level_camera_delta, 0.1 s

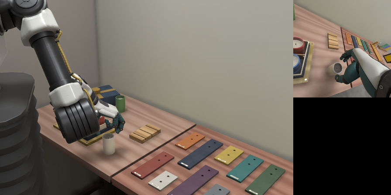R -143 661 1143, 0 100 0, 96 0 29, 55, tips 15 11 124, 24 82 126, 6 82 125, -10 40 66, -21 39 60. Base. Camera 758, 0 42 91, 100 0 0

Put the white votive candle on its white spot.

R500508500500500500501t500500500i500500500m500500500r500500500l500500500 B500500500
